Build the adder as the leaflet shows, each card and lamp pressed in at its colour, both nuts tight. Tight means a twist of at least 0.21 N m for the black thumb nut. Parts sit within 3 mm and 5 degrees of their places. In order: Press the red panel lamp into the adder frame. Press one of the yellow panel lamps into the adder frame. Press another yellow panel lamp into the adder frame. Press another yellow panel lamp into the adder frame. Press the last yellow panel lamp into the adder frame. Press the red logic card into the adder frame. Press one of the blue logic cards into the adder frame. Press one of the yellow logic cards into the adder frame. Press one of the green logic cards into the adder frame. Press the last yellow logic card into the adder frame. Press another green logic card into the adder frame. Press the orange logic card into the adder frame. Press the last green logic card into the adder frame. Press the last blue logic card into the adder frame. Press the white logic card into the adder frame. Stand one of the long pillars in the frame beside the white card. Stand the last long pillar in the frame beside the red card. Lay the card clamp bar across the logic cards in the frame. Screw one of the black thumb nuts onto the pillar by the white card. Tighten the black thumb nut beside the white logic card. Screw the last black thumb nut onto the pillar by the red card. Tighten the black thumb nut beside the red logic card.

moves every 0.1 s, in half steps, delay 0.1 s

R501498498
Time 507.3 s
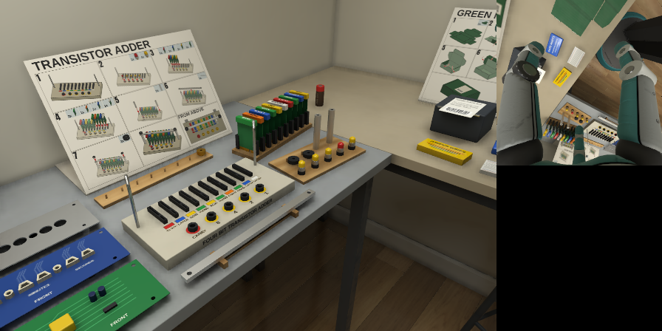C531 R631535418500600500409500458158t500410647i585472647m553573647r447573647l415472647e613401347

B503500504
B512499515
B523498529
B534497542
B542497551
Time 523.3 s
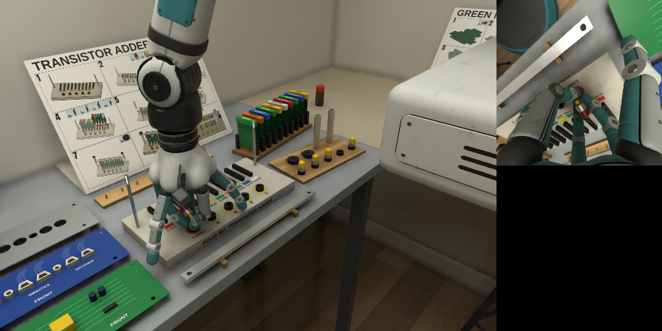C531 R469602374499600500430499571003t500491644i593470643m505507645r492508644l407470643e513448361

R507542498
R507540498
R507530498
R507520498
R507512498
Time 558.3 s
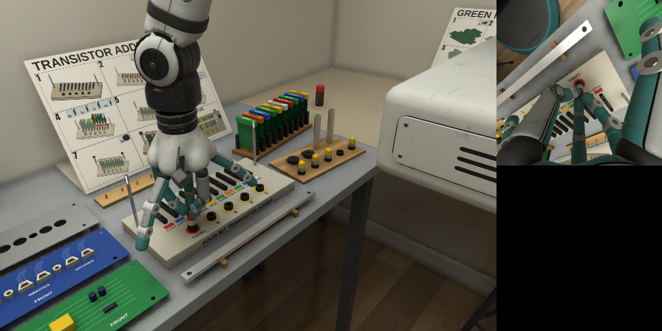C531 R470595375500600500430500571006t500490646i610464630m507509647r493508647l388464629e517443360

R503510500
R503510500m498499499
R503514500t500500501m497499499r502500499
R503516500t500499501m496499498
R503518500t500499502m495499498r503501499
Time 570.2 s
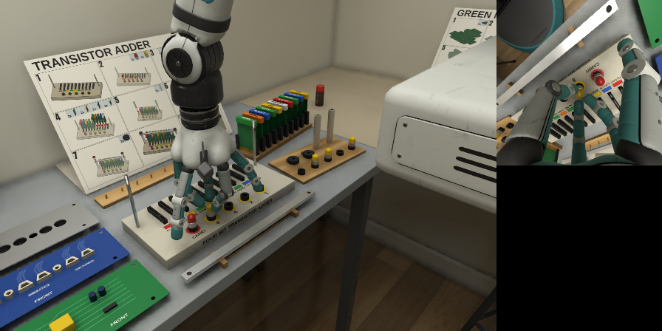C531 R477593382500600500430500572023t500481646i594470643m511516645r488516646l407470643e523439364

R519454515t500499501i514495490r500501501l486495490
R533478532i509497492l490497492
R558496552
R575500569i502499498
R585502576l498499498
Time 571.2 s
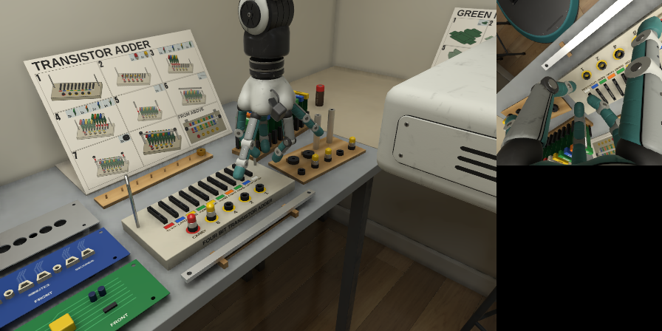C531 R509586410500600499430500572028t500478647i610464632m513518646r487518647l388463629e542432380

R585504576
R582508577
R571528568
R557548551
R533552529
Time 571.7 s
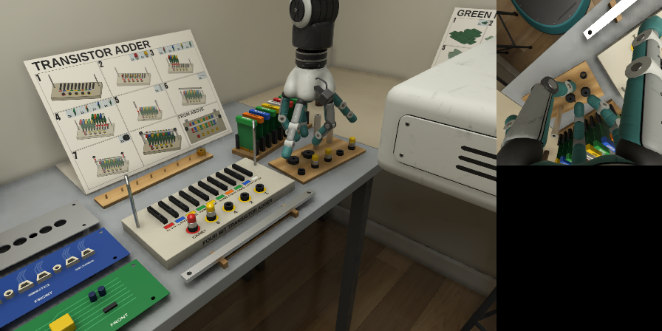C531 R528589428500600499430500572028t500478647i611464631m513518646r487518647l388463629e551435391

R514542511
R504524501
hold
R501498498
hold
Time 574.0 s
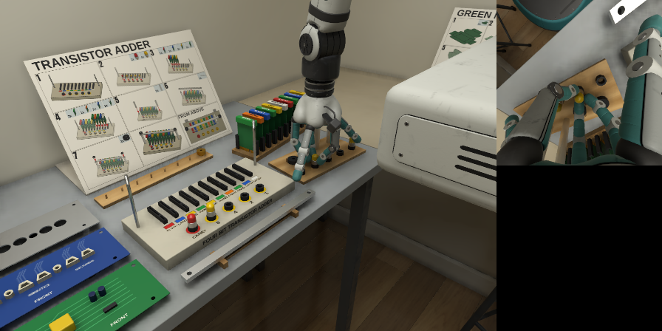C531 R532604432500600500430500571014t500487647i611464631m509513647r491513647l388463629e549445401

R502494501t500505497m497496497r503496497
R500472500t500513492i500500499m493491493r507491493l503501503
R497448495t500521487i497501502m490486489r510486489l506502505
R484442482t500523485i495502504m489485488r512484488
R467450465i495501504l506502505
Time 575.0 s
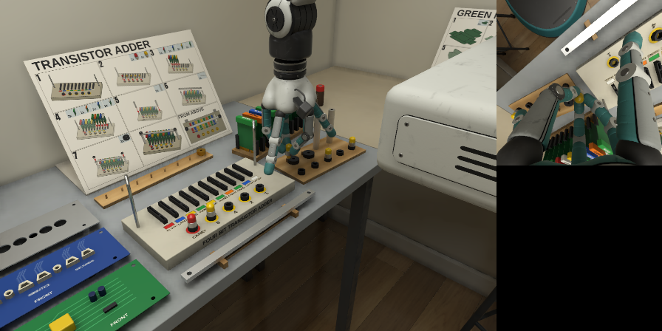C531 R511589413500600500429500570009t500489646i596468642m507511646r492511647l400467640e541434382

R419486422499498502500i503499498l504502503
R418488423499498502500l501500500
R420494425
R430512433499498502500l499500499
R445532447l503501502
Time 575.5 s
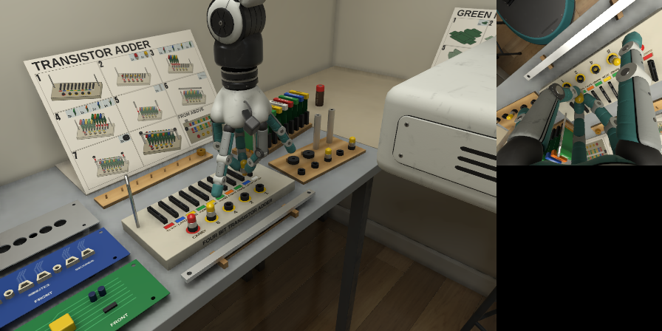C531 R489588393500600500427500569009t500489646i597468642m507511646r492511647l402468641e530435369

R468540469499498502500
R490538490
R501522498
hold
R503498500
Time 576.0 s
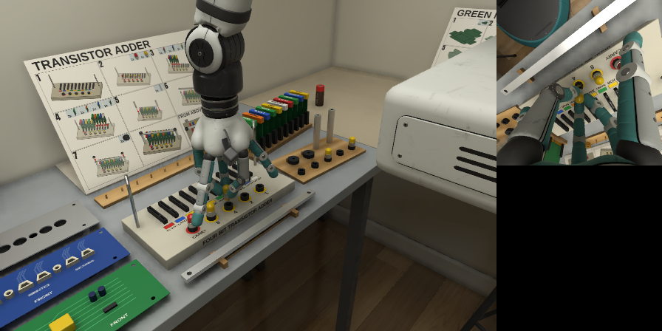C531 R484595389500600500427500568009t500489646i597468642m507511646r492511647l406469643e523440369

hold
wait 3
R504498501
hold
hold
hold
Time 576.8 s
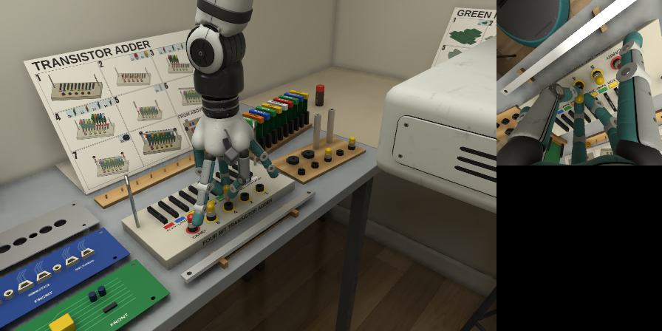C531 R485595389500600500427500568009t500489646i597468642m507511646r492511647l406469643e524440370

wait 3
R503500500
R503502500
R503506500
R504508498r511483487l499500499
R504510498
R504510498
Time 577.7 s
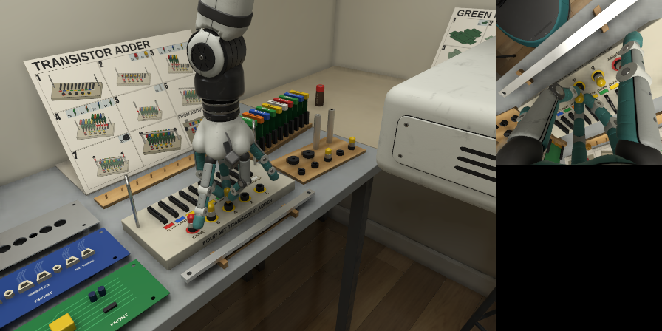C531 R485597389500600500427500568009t500489646i597468642m507511646r492511647l406469643e523441370

R503510500l502501501
R503508500
R503510500
R503510500l503501501
R503510500
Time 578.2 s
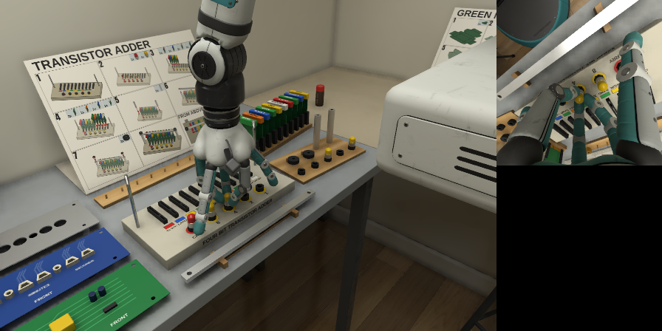C531 R485600389500600500427500568009t500489646i597468642m507511646r492511646l408470644e521443371

R503512500
R503512500t500520487l502500501
hold
Rt500521486r512485489
hold
hold
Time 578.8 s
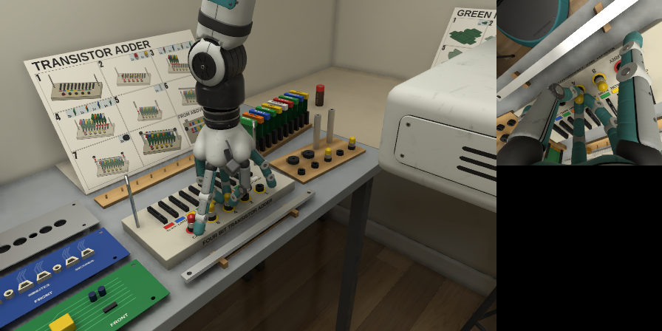C531 R485600389499600500427500568009t500489646i597468642m507511646r492511646l411471645e521444371

R503506500
R503502500
R503502500
hold
hold
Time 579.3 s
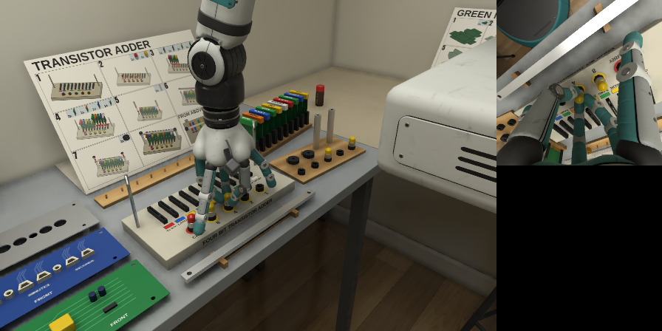C531 R485600389500600500427500568009t500489646i597468642m507511646r492511646l411471645e521443371

R503506500
R503510500
R503514500
R503516500
R503516500
hold
R503506500
R503500500
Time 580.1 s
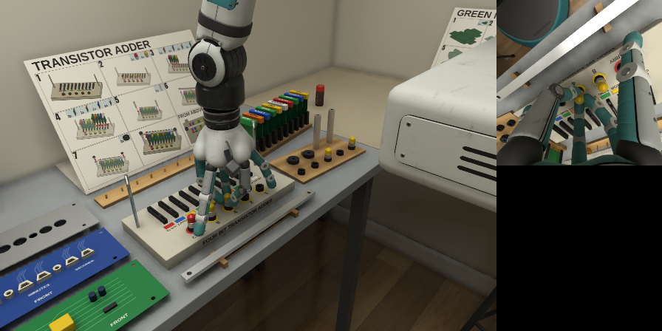C531 R485600389499600500427500568009t500489646i597468642m507511646r492511646l411471645e521444371

R503500500
hold
hold
R503498500
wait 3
Rt500513492i501500499m493490493r507490493
R503500500t500502499i501500500m499498499r501498499
Rt500499500m500501500r500501500
hold
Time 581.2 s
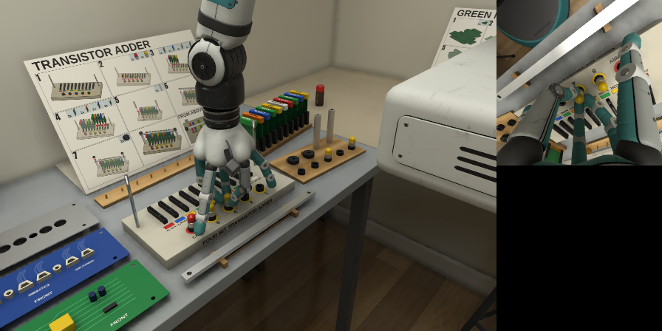C531 R485600389500600500427500568012t500488647i597468642m508512647r491512647l411471645e521443371

Rt500500499m500500499r500501500
R503496500t500499499i499500500m501500499
R503474500t500496500i500500501m503503500r498503500l498500499
R504450501t500490500i508498495m506507500r495506499l488496494
R504434501t500492500i512496492m505506500l485495491
R507436503t500495500i512496491m503503500r497503500l487496492
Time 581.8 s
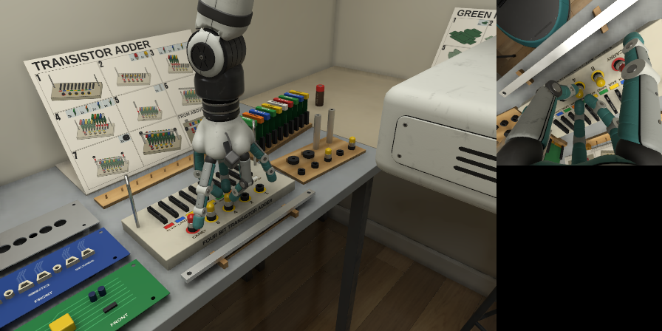C531 R485593389500600500427500568023t500481646i600467640m512516646r489516646l404469642e526437368

R519456518500504500500i508497494l493498494
R539482534500506500500l493498495
R560496554500510500500i504499496l488496490
R575500569500512500500
R583502575500512500500
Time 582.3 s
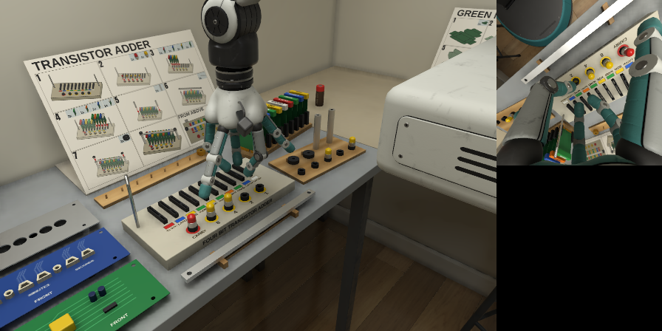C531 R494586397499600500431500572029t500478646i610464631m514518646r487518647l393465634e535432373

R586504575500514500500l496499496
R584504574501514498500i501500499
R583502575501514498500
R585502576501512498500l497499497
R585504576501512498500
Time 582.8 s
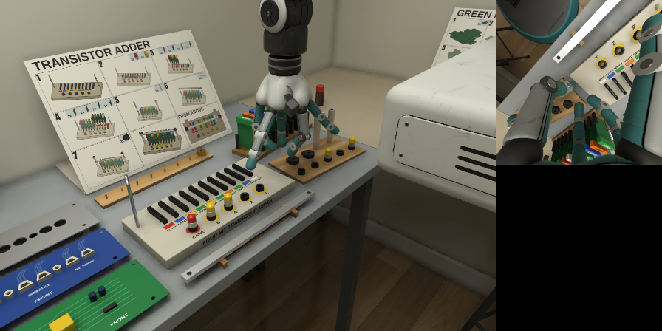C531 R514587415499600500439500579029t500478646i612464629m513518646r487518647l390464632e544432382

R584504574501514498500
R582506574500514500500
R574524565500512500500l498499498
R560544554501508498500
R534548531501504498500
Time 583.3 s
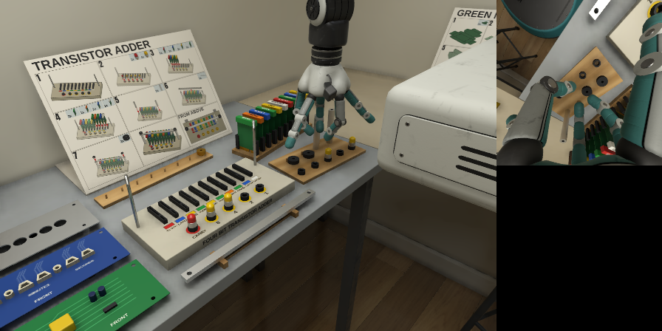C531 R538591436499600499449501586029t500478646i613464629m513518646r487518647l388464630e557438398

R514540511l500500499
R504522501
R501506498
Rl497499497
Rl496499496
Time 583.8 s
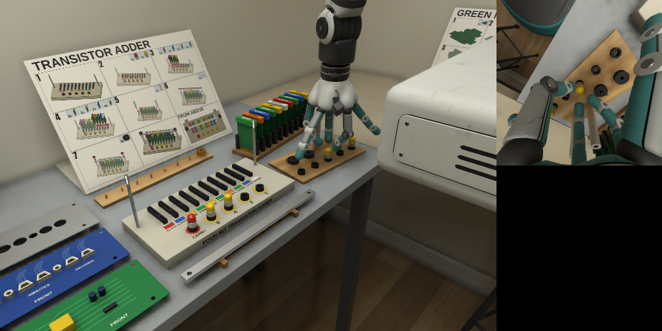C531 R541598439500600499450500587029t500478646i613464629m513518646r487518647l391464633e556442402

Rl496499496
Rl496499496
hold
Rl496499496
hold
hold
hold
R500498497
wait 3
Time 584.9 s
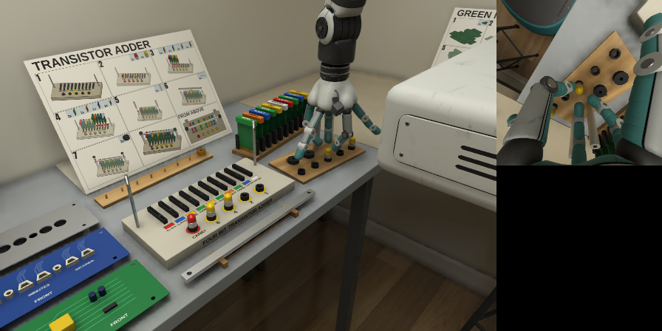C531 R540598439500600500450500587029t500478646i613464629m513518646r487518647l389464631e556442401

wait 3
R501512498t500503500m498498500r502497500l498499498
R501524498500502500500t500505500m497497500r503496500
R501526498r503496500
R503520500t500505500m497497500r503496500
R502510501t500505500m498496500r503496500
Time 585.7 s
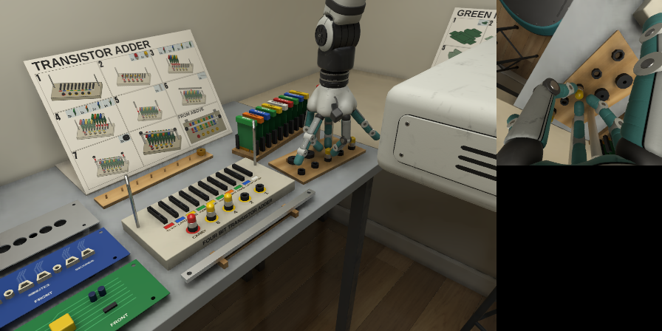C531 R540603439500600499451501587021t500483646i613464629m511515646r489515647l389464631e555446404

Rm498496500r504496499
Rt500505500m497496500r504495499
R501494498t500499500m497496500r503495500
R500476497t500499500m498498500r500499500
R497456495t500509495i498500502m496495496r504494495l499500499
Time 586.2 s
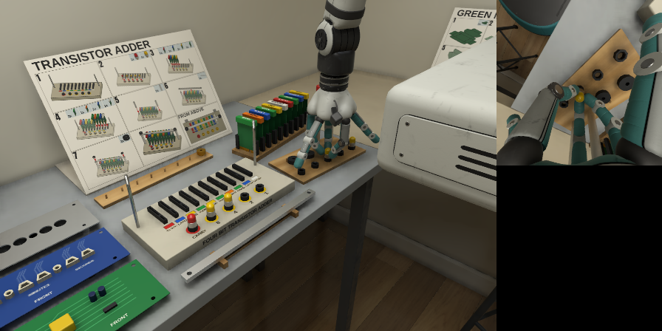C531 R540603439500600499451500587012t500485647i613464629m509511647r492511648l389464631e555445403

R487448484502496501500t500518490i496501504m493490492r509490491l502501502
R474452471500494500500t500523485i494502505m490486488r512485487l505502505
R450466454500490500500t500521486i494502505l507502506
R431480439500488500500i494502505l507502506
R423488430500486500500i494502505l506502505
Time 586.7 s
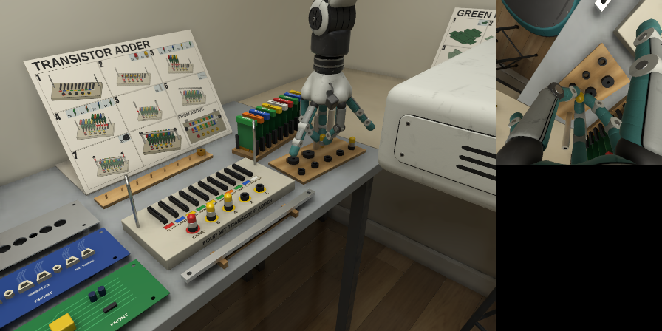C531 R532592432500600500446500584009t500488646i607465634m508511646r493510646l394466636e551436393

R423488427500486500500i494502504
R423488427499486502500i494502504l503501502
R424488428499484502500i494502504
R423488430499484502500i493502504
R423488430499486502500
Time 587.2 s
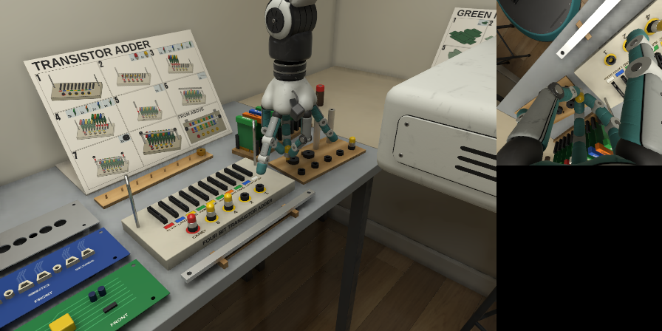C531 R511589413500600500435500576009t500488646i598468640m508511646r493510646l402468641e539434381

R428488434499488502500i494502503
R435494440500488500500i495502503
R451510455500490500500
R468528469499494502500
R486534486
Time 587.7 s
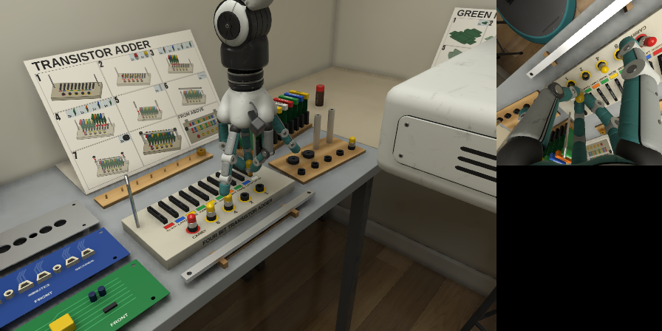C531 R493590398501600501428500569009t500488646i591471645m508511646r493510646l403469642e530436373

R497532495499498502500
R501520498
R503506500
hold
hold
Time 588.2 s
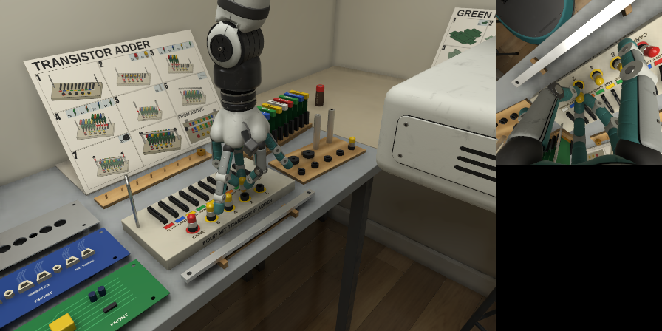C531 R492595396500600500427500568009t500488646i590471645m508511646r493510646l403469642e527440374

hold
hold
hold
R503498503
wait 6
R503500500
R504502498
R504506498
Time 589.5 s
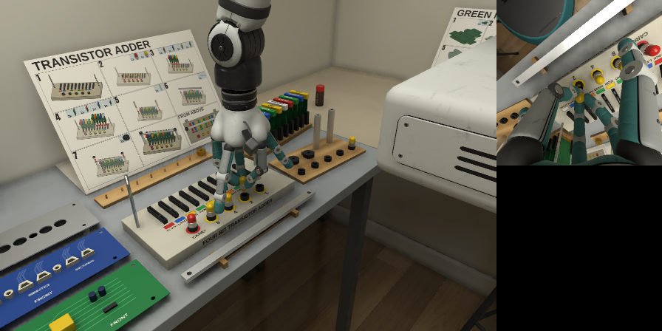C531 R492596397500600500427500568009t500488646i590471645m508511646r493510646l403469642e527440375

R504508498
R503508500
R503508500
R503510500
R503510500
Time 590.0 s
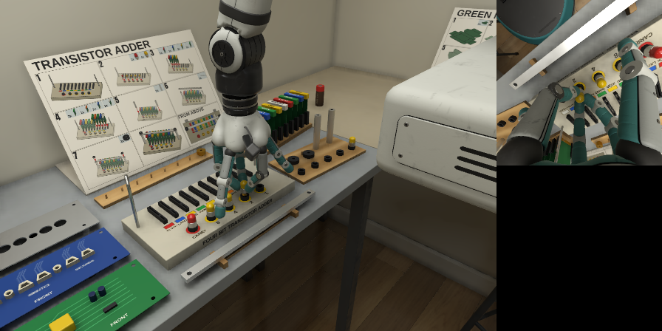C531 R492598396500600500427500568009t500488646i590471645m508511646r493510646l403469642e526442375

R503512500
R503512500
R503512500
R503516500t500519488i499500500r510484489
R503518500
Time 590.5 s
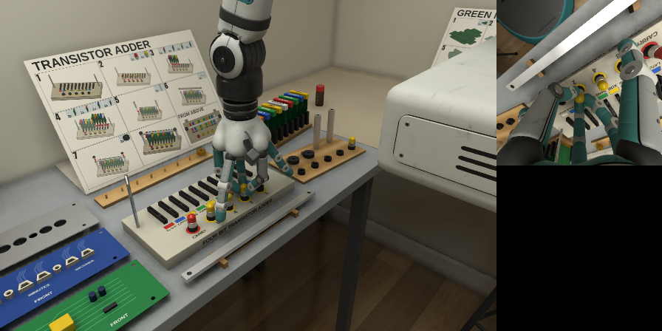C531 R492600397500600500427500568009t500489646i590471645m508511645r493510646l403469642e525443376

R503520500
R503522500
hold
hold
R503512500
R503504500
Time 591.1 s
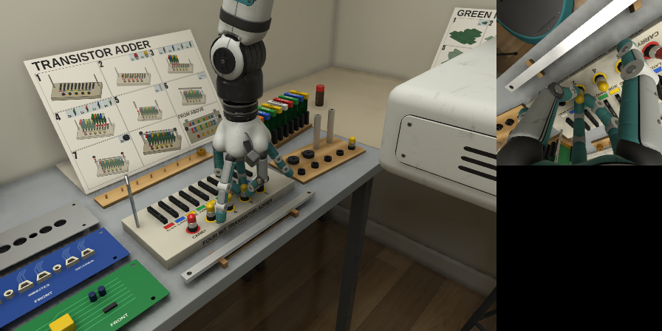C531 R492600397500600500427500568009t500488646i589471645m508510645r493510646l403469642e524443376

R503504500
hold
R503504500t500520487m490486490r511485489l498499498
hold
R503498500
hold
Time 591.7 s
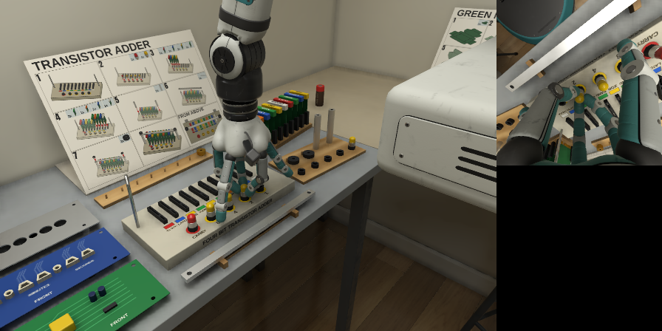C531 R492600397500600500427500568009t500489646i589471645m508511645r493510646l405469643e525443376

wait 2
R503502500t500517489m491487491r510487490
R503504500t500507496m496495497r504494497l498499499
R503504500t500499500m500501500r499500500l499500500
hold
Rm501501500r500501500
R503500500t500499500r500501500
R503482500t500497500i504499498m502502500r499502500l496498497
R504460501t500492500i509497495m504506500r496506500l492497495
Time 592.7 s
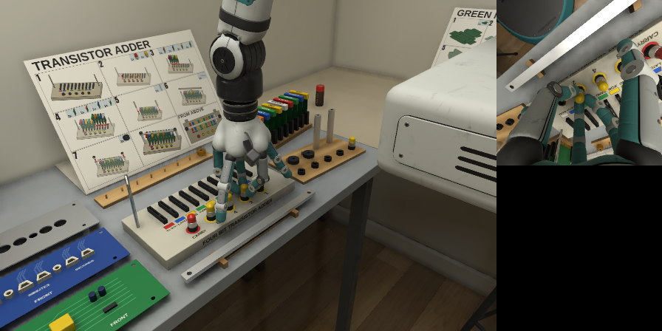C531 R492600397500600500427500568014t500486646i589471645m509513646r491512647l406470644e525442376

R507450503t500492500i515495491m505507500r495506500l488496491
R515454510i516495490m503504501r496505500l485495489
R536470529i514495490
R558484549500502500500i510497492
R573494562
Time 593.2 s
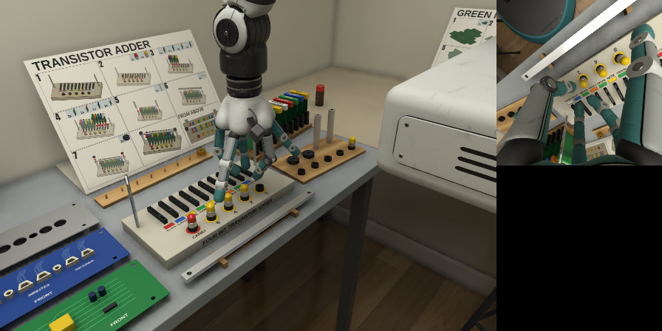C531 R497590401500600500427500568028t500478646i608465634m513518647r487518646l393465635e534435376

R581494568l496499496
R583494570i502499498l496499496
R581494571501502498500
R583496570
R583494570500502500500
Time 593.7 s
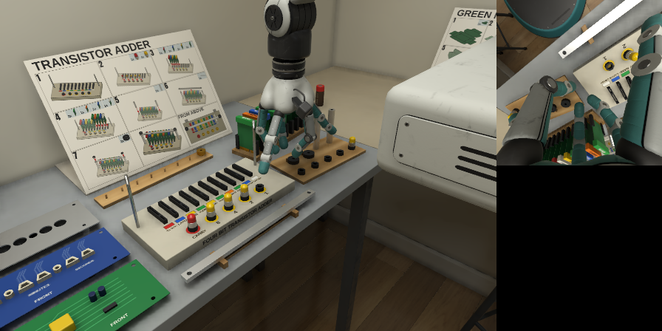C531 R516589417500600500428500569029t500478646i612464630m513518647r487518646l391465633e544434384

R583494570
R581494571501502498500
R580496570501502498500
R581496568
R583500570501502498500
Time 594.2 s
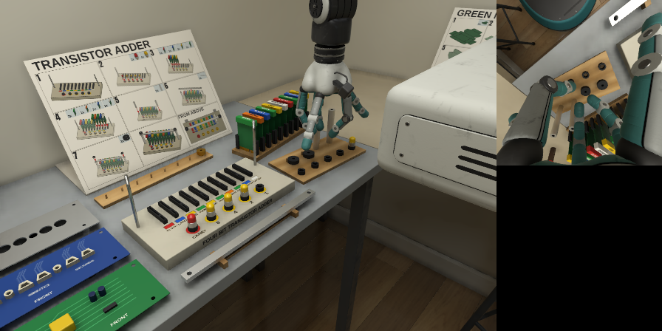C531 R540588437499600499429500571029t500478646i612463629m513518647r487518646l391465633e560435395

R580506567
R567528554
R548546542
R528548523
R511536509
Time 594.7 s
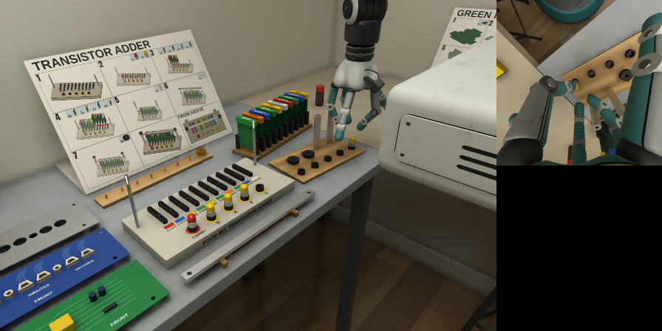C531 R557595452500600499430500571029t500478646i612463629m513518647r487518646l391465633e568443406

R503518500
R501506498502502501500
hold
hold
R500498497
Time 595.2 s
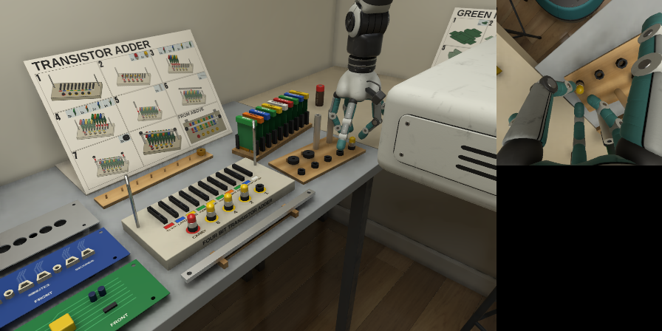C531 R558598453499600500430500572029t500478646i612463629m513518647r487518646l391465633e568445407

hold
hold
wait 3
R500498497
hold
hold
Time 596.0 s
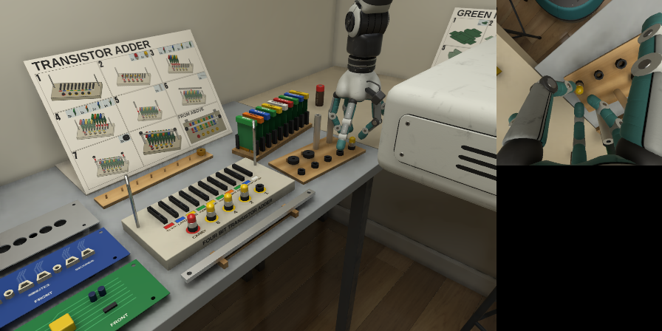C531 R558598452499600500430500572029t500478646i612463629m513518647r487518646l391465633e568445407

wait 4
R501510498t500503500m498497500r502498500
R501522498t500504500m497496500r503496500
R501526498t500504500m497496500
R501520498t500504500m497496500r503496500
R501510498t500504500m497496500r503496500
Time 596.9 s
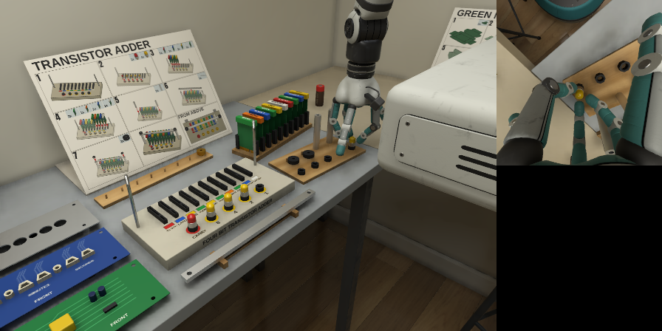C531 R558603452500600500430500572021t500482646i612463629m510515647r489515646l391465633e567448410

Rt500504500m497496500r503496500
Rt500504500m497495500r503496500
R501494498t500504500m497495500r503496500
R500474497t500503498m497496497r502497498
R500450497t500511493i496501503m493491492r506491493l499500499
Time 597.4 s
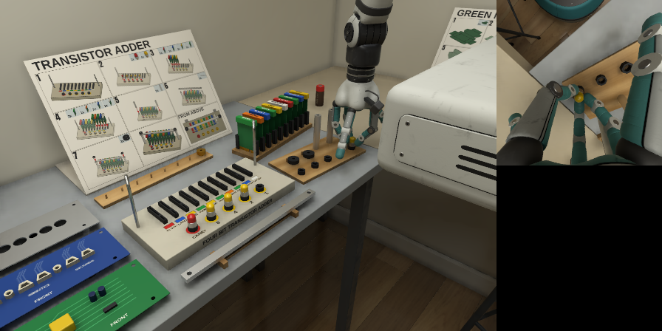C531 R558603452499600500430500572012t500486647i612463629m508511648r492511648l391465633e567447409

R497424495t500518488i494502505m489486488r510486489l502500501
R489412488t500520486i494502505m489485487r511486488l505501504
R469428472i494502505m489485489r511486489l505501504
R450454454498498499500t500519488i494502505l503501503
R431480439t500516490i494502504m491487491r510488491l502501502
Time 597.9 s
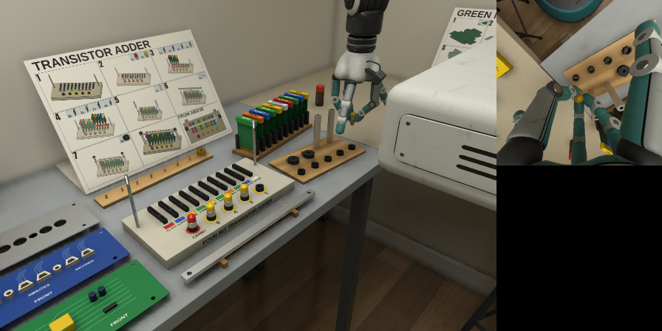C531 R553585448500600500430499572008t500487645i606465635m507510646r493510646l398466638e566434396

R422492431500498500500t500513493i494502504m493489493r508490493
R420500427i494502504l502501501
R419500429500498500500t500515491i494502504m491488491r509489492
R420500427t500517489i493502504m490486490r510487491
R419500429499498502500t500519487i493502504m489485488r511486489
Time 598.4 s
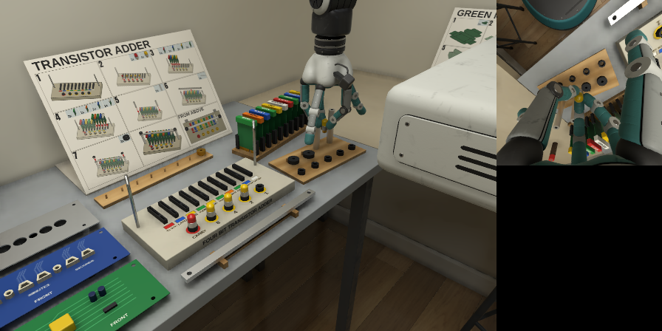C531 R532584431501600501429500570009t500487646i597468641m507510646r493510646l404469642e553431387

R419500429i494502503
R419500429499498502500i495502502
R420502427
R422508431499498502500
R434528441
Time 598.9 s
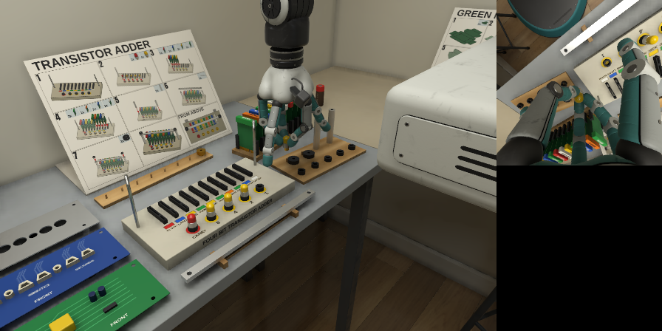C531 R509584412501600500428500569009t500487645i589471645m507510646r493510646l405469643e541432378

R448548456499498502500
R472550475
R490540490
R503520497
R503506500
